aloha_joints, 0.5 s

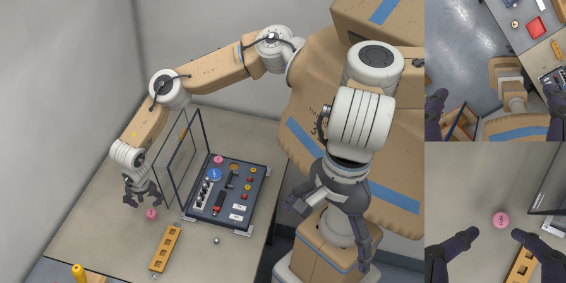R joints 61 41 -100 54 -64 -10 -38, 346 -486 89, -14 -19 -97, -80 60 0, 44, tips 0 -30 146, 0 30 146. L joints 160 -8 -146 70 -63 84 -118, 377 142 667, 2 0 -100, 0 -100 0, 126, tips 0 75 146, 0 -74 147. Torso joints 711. Base. Camera 766 337 1275, -46 -53 -71, -75 66 -1
[2.795, -0.141, -2.549, 1.230, -1.092, 1.471, -2.061, 1.00, 0.000, 0.075, 0.146, 0.000, -0.074, 0.147, 1.073, 0.722, -1.748, 0.942, -1.124, -0.167, -0.661, 0.35, 0.000, -0.030, 0.146, 0.000, 0.030, 0.146, 0.711, 0.000, 0.000, 0.000]

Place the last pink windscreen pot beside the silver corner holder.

[2.793, -0.142, -2.553, 1.228, -1.090, 1.472, -2.062, 1.00, 0.000, 0.075, 0.146, 0.000, -0.074, 0.147, 0.982, 0.674, -1.765, 0.839, -1.022, -0.147, -0.698, 0.34, 0.000, -0.031, 0.146, 0.000, 0.030, 0.146, 0.711, 0.000, 0.000, 0.000]
